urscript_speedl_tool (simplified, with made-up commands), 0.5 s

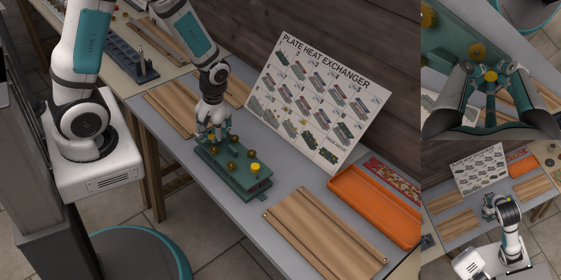R 20 804 811, 0 100 0, -34 0 94, 21, tips 0 -19 146, 18 -6 147, 11 15 146, -11 14 146, -17 -7 146. Base. Camera 886, 1 71 70, 100 -2 0

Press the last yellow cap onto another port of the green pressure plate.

speedl(in_tool([0.000, 0.000, 0.002, 0.00, 0.00, 0.00]), a=5)
rq_move(203)
set_thumb([0.000, -0.027, 0.006])
set_index([0.032, -0.010, 0.007])
set_middle([0.017, 0.024, 0.008])
set_ring([-0.020, 0.025, 0.009])
set_little([-0.028, -0.009, 0.009])
set_base([0.000, 0.000, 0.000])
